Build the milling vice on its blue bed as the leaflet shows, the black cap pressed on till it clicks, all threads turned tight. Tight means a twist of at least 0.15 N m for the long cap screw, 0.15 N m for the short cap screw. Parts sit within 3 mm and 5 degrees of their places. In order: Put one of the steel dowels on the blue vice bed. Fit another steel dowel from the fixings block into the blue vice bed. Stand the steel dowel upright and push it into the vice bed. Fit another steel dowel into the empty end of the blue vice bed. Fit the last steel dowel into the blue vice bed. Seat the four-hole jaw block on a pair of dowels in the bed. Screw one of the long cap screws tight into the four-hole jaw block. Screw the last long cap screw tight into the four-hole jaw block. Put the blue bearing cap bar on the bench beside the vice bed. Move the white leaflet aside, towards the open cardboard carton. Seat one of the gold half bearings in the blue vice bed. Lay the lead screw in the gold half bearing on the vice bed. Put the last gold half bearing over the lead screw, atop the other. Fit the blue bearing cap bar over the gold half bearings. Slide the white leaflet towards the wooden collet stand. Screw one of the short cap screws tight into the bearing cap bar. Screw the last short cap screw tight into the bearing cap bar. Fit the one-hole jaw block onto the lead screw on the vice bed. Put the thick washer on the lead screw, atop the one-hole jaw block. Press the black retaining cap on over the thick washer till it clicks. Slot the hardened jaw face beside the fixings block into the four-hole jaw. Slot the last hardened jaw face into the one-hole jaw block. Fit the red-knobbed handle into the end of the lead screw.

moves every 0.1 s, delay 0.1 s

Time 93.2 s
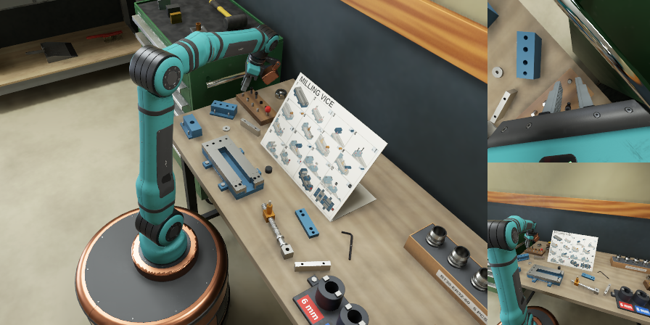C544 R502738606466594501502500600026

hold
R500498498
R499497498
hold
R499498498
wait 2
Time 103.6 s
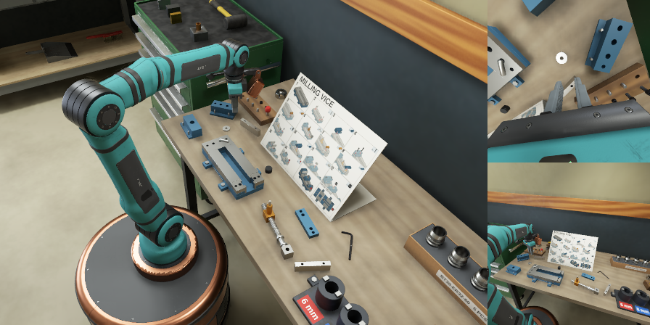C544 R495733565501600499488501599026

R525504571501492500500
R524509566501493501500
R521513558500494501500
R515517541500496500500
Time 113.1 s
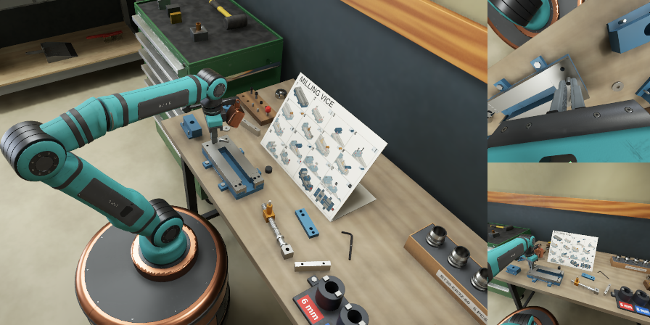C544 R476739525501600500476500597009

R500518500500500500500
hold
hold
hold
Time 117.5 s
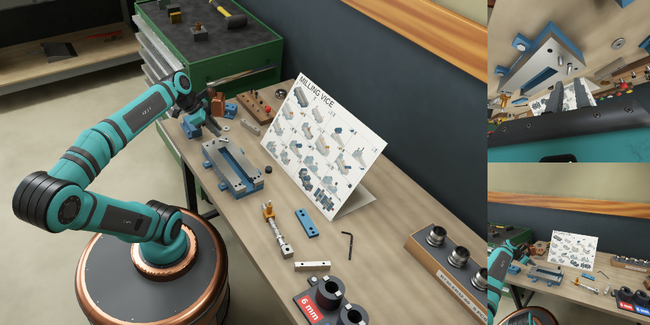C544 R482731526562579499500501600027

R502503501500504491500
hold
hold
hold
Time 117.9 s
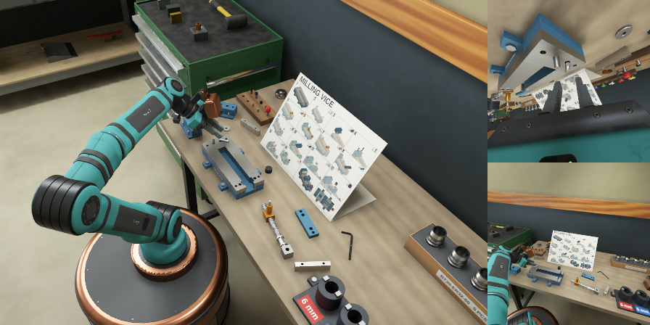C544 R483732527573568496506500600027

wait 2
R500503502500506499500
R500506502500512499500
R500509504500517500500
R500509504500517500500
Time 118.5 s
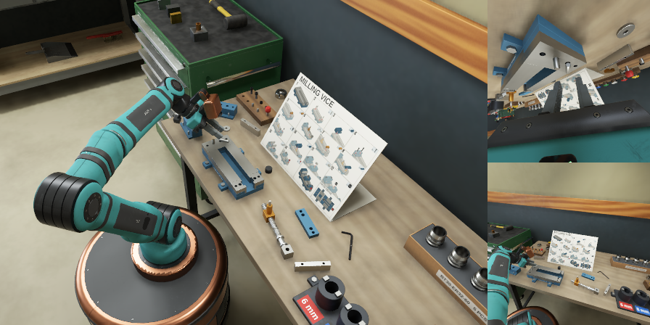C544 R483733527573568492512500599027

R500510503500513500500
R500511501
R499511500
R499510500
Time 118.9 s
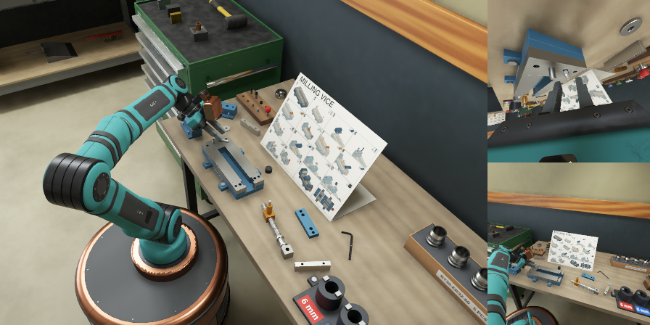C544 R484737528571568480527500596027

R499508500
R499506500
hold
hold
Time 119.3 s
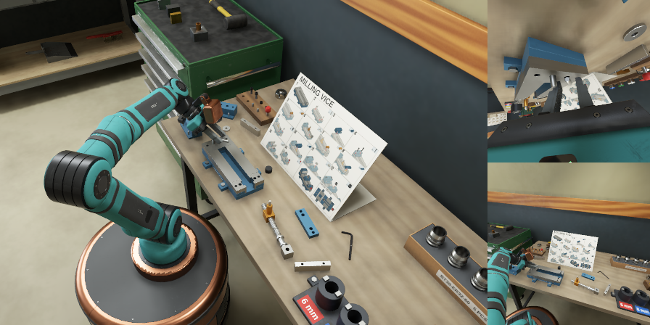C544 R483740528571568480528500596027

R500500500500500500473
hold
hold
hold
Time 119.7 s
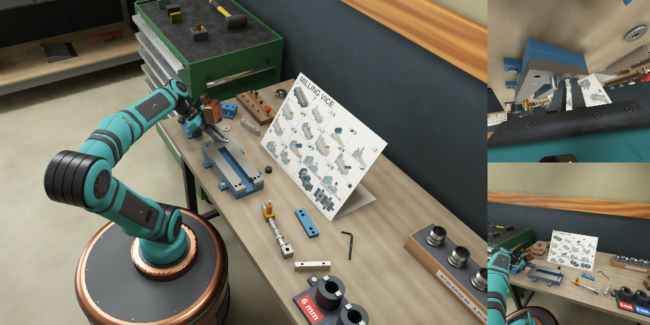C544 R484740528571568480528500596009

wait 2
R499488500
R500478500500500501500
R499476500503500510500
R499483500505500520500
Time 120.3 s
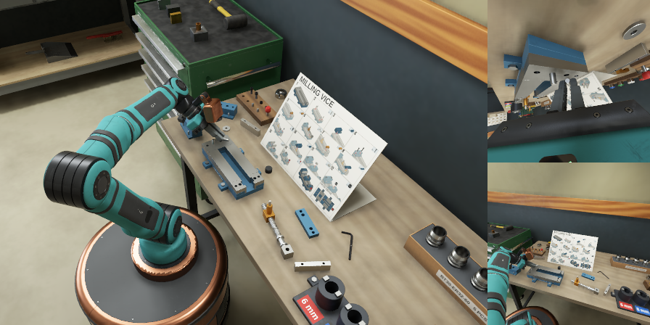C544 R484738528570568480528500596009

R498489500508500527500
R498493501509500530500
R498496501509500530500
R499498502509500530500
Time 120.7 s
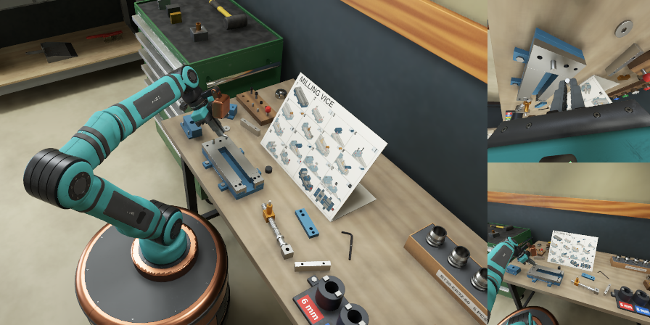C544 R483733527550585485528500596009

R499499501508500529500
R499499501508501530500
R499499501509500531500
R499499501510500533500
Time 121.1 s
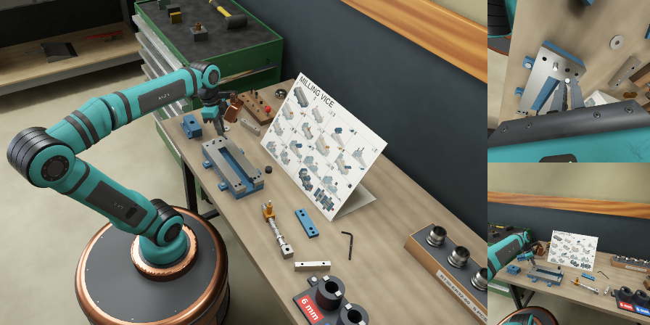C544 R483733528518598495528500596009

R499498501510500534500
R499498501510500538500
R499499500512500543500
R500500500512500545500
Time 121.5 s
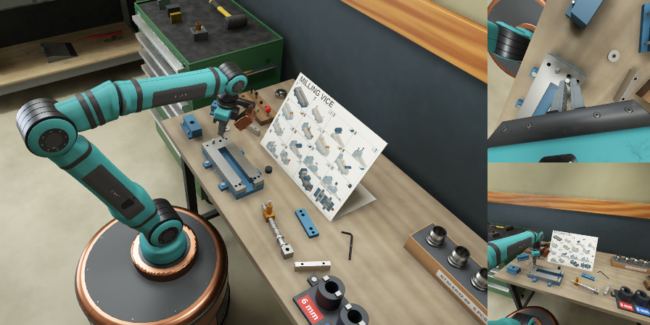C544 R482733528479598506528500596009

R499503500511500538500
R499505500507500527500
R498504499504500514500
hold
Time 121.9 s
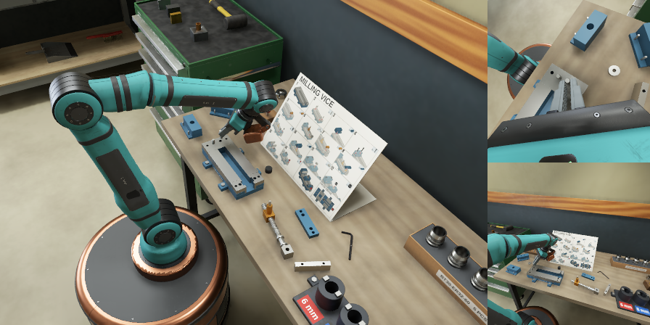C544 R483734528439577518528500596009

hold
hold
R499502500
R499505500500500501500
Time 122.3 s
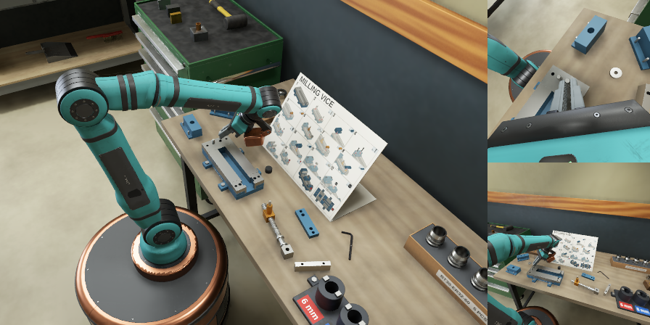C544 R482735528436574519528500596009

R498506500
R499506500
R499505499
R499504499
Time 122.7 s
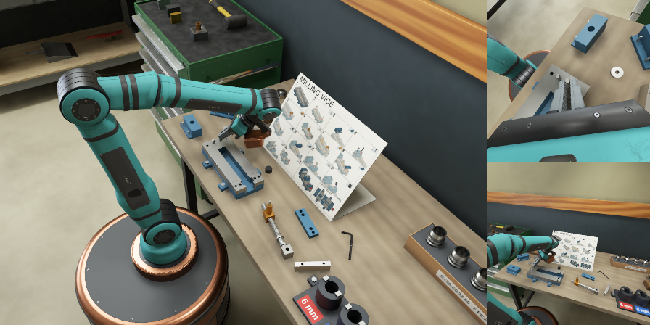C544 R482737528435573519528500596009

hold
R499502500
R499501500
hold
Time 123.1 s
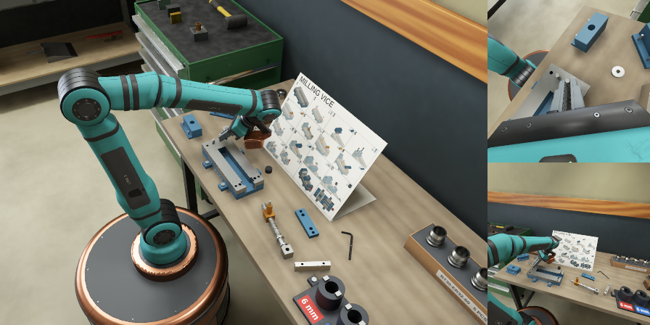C544 R482738528435573519528500596009

hold
R499502500
R499503500
R499504500
R499505500500500499500
hold
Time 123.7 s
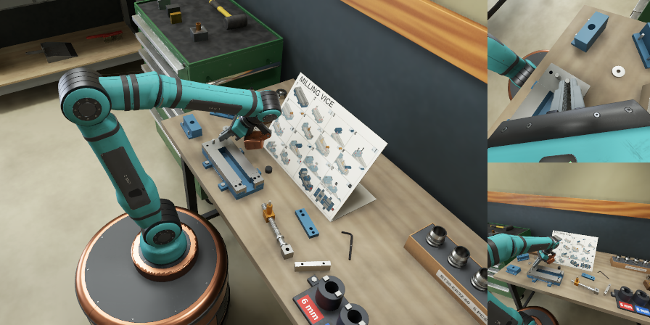C544 R482738528435573519528500596009

hold
hold
R499501500
R499499500500500499510
R499499500500500499508
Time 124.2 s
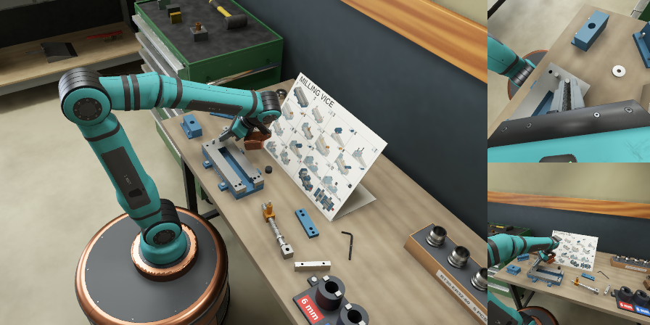C544 R482739528435573519528500596009

hold
hold
R499499499499500498500
R498498500496500487500
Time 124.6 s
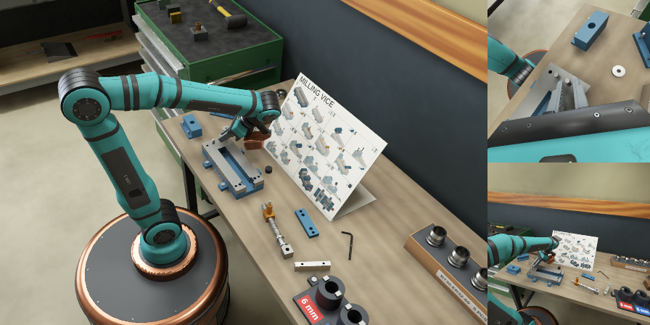C544 R482739528435574519528500596017

R497496500492500474500
R496494500490500463500
R497492500489500459500
R499491500490500460500
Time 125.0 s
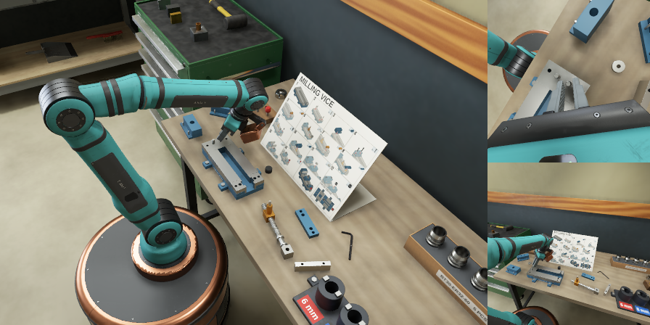C544 R481738528459590511528501596017

R500491500490500462500
R500491500493500471500
R500493500496500483483
R500495500
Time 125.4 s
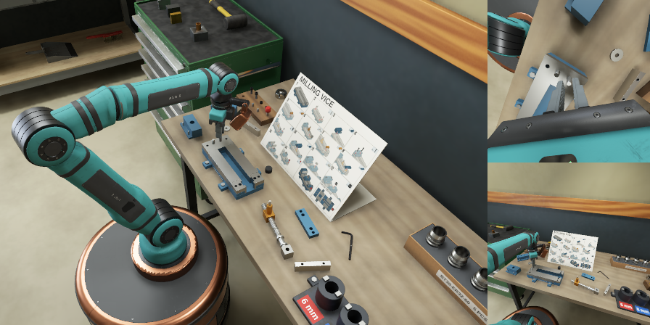C544 R481735528497600500528500596016

hold
hold
hold
R499502500
R499506500
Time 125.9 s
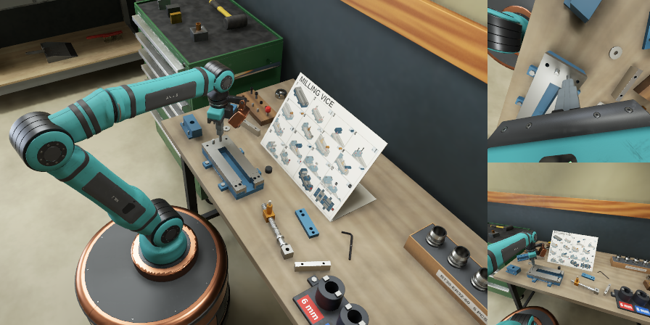C544 R481735528500600500528500596000

R499510500
R500512500
R500512500
R500515500
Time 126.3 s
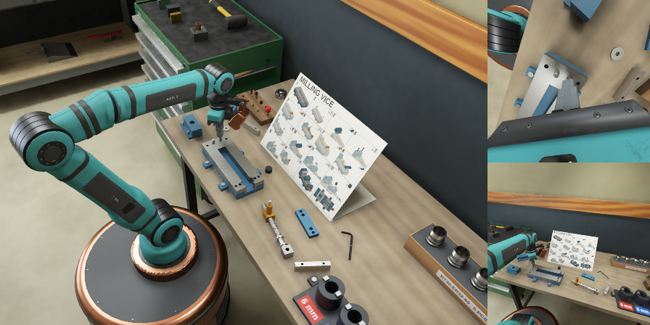C544 R481737528500600500528500596000

R500516500
R500517500
R500518500
hold
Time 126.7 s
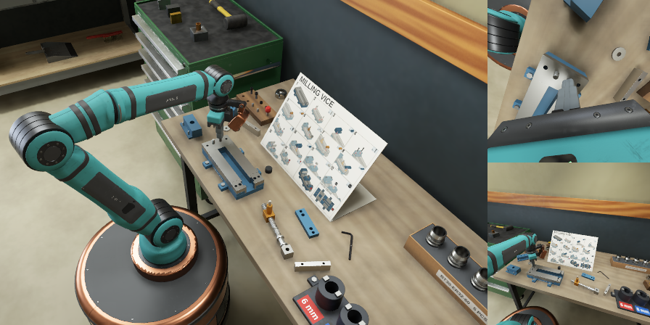C544 R481738528500600500528500596000

hold
R501500501500500500500
R502484505
R508474518
R515469532
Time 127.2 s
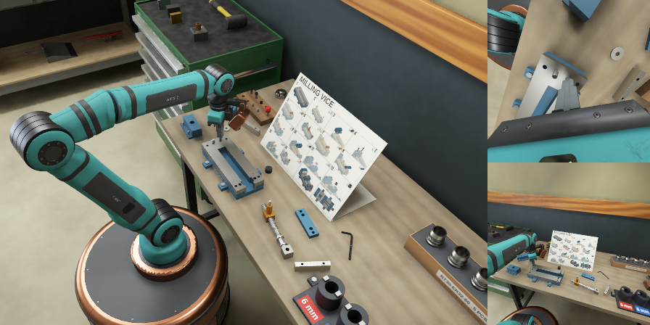C544 R482736529501600500528500596000

R523475547
R529484558
R531491564
R533495567500500500526
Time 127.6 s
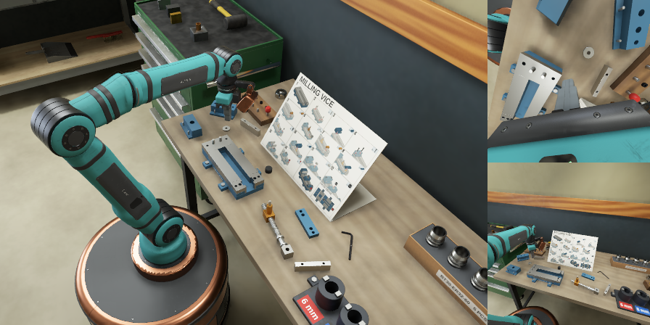C544 R490728544501600500528500596000

R533498567
R533500567
R532504566
R531508565
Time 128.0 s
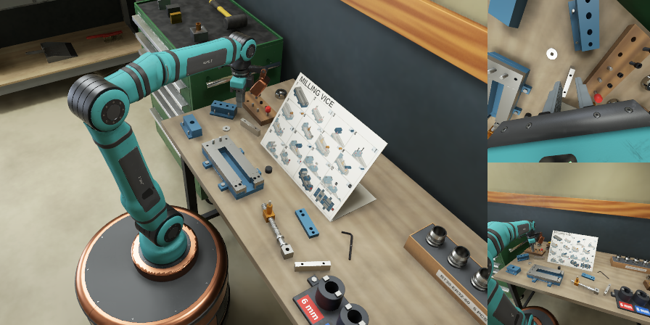C544 R501728567500600499528501596026

R528515558
R524521548
R516524532
R508524517
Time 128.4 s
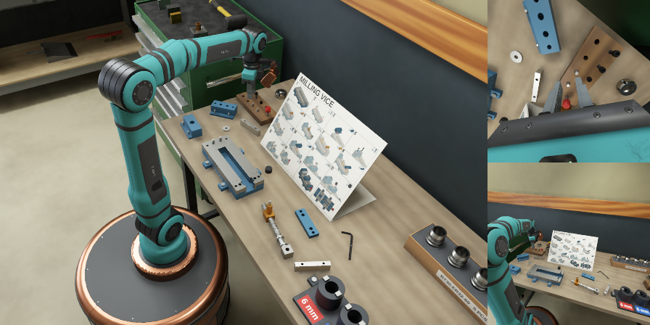C544 R510733586500600499528501596026

R503516506
hold
hold
R500500499
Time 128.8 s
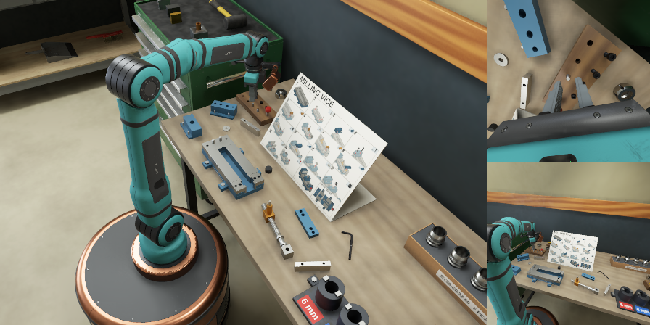C544 R512739589501600500528500596026

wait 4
R499498498
hold
hold
hold
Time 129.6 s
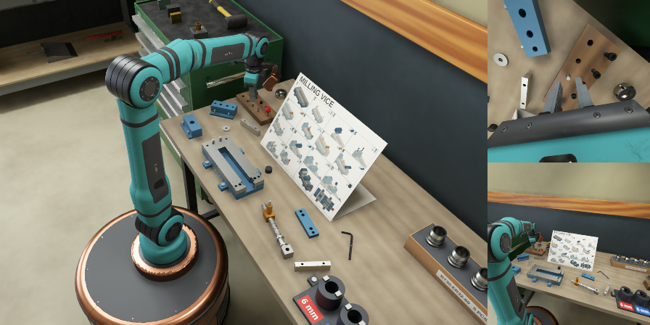C544 R512739588501600500528500596026

R500499499
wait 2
R500506499
R499512498
R499515498
R499514498
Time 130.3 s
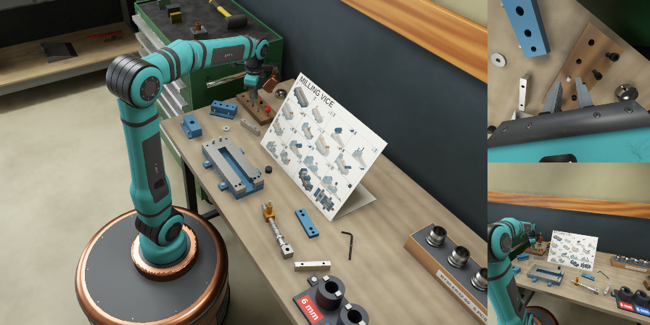C544 R512741588501600500528500596026

R500512499
R500512499
R500509499
R499506499
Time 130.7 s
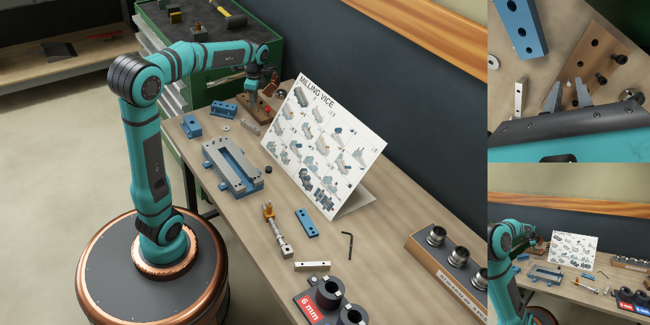C544 R512746588501600500528500596026

hold
hold
hold
R500499499500500500474
hold
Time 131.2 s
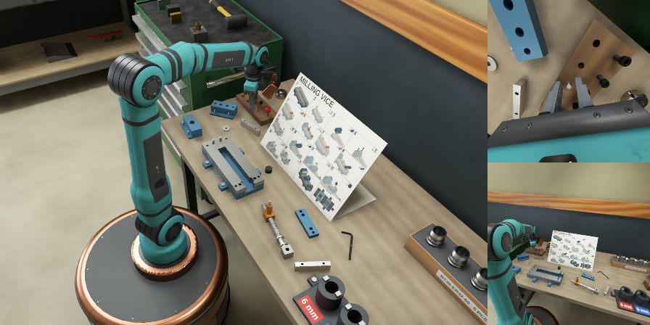C544 R512747588501600500528500596026

hold
hold
hold
hold
R500488499
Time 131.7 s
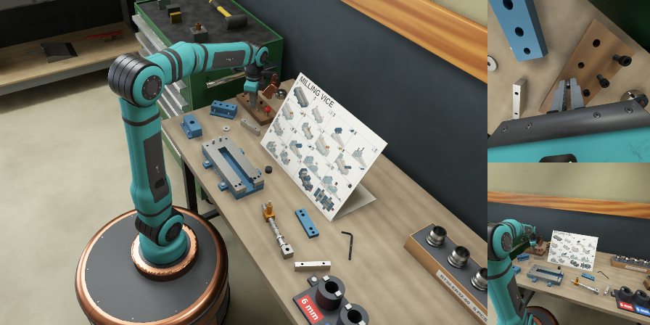C544 R512747588500600500528500596009

R499476498
R494460494
R487451487
R478452471
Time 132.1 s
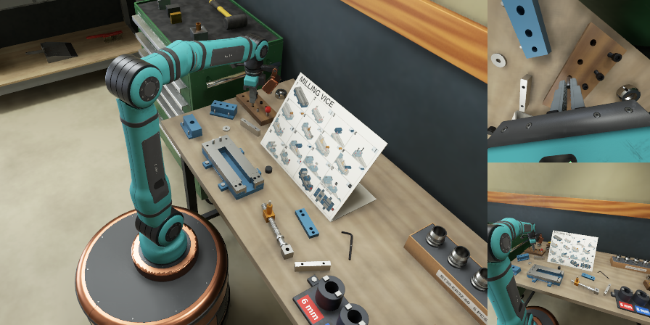C544 R511739587501600500528500596009

R472459454
R471471437
R474480427
R480488421
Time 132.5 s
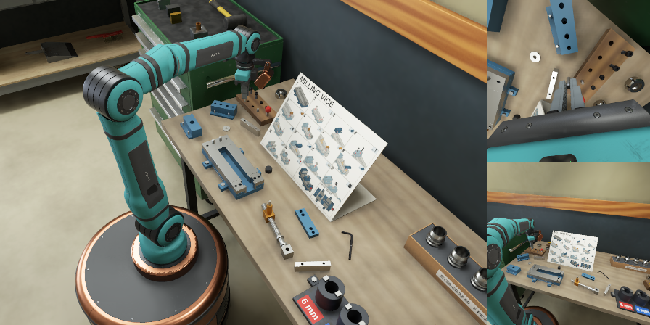C544 R503727572501600500528500596009

R487492418
R493495417
R497497417
R501499418
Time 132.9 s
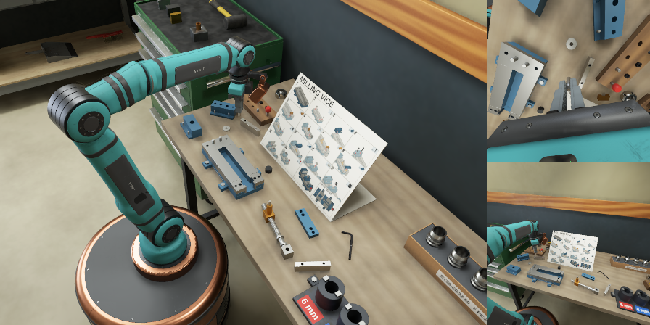C544 R498724546500600501528499596009

R505501419
R509502423
R512503426
R515504429
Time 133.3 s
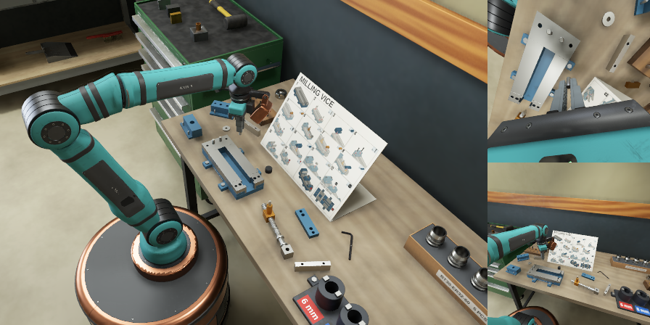C544 R500725516500600501528499596009

R518506430
R520508432
R523512434
R523517440
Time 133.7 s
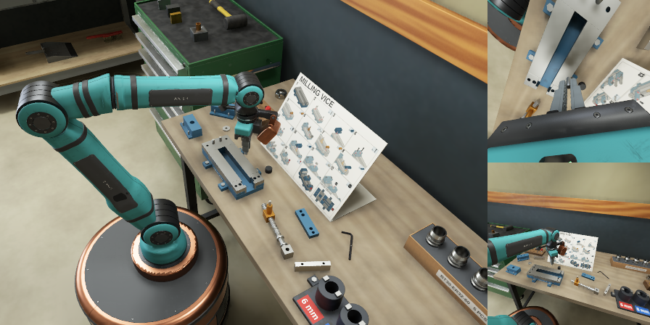C544 R505727497500600501528499596009

R520521455
R514521471
R507515486
hold
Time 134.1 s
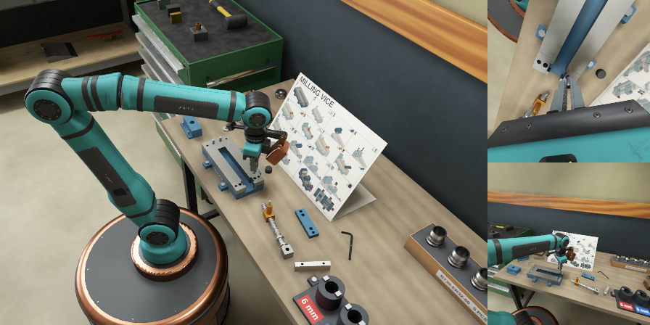C544 R511733483500600500528500596009

hold
hold
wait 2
R500502499
R499505500
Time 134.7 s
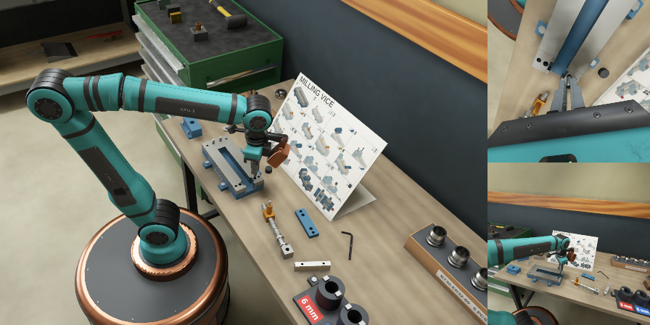C544 R512735482501600500528500596009

R499507500
R499508500
R499509499
R500508499
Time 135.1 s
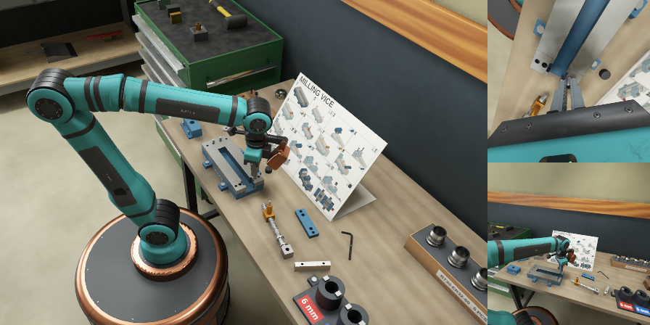C544 R511737482501600500528500596009

R499506499
hold
hold
hold
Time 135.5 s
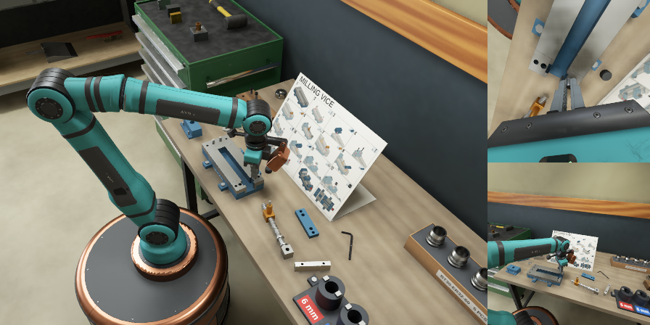C544 R512738482501600500528500596009

R499501500
R499499500499500500510
R499499500500500500509
R499499499500500500500
hold
R500498499
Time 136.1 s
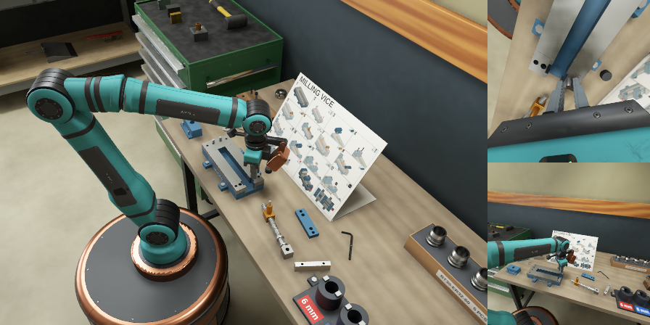C544 R511738482501600500528500596018

R500492500
R500486500
R500485500
R499489499
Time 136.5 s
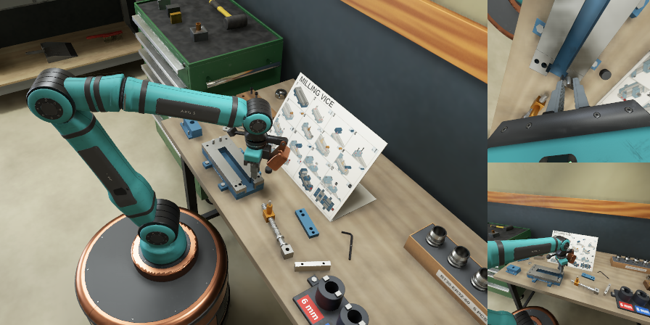C544 R512737482501600500528500596018

hold
hold
hold
R500499500500500500483
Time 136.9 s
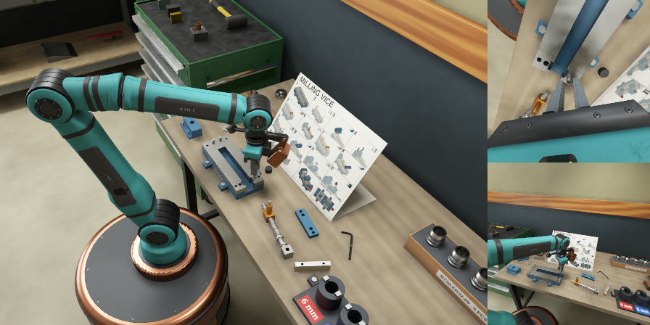C544 R512734482501600500528500596018

hold
hold
hold
R499501500
R499505499
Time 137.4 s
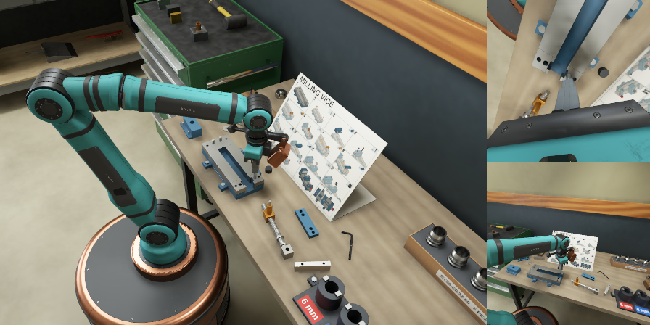C544 R512734482501600499528500596000

R499509499
R499512499
R499513500
R499516500
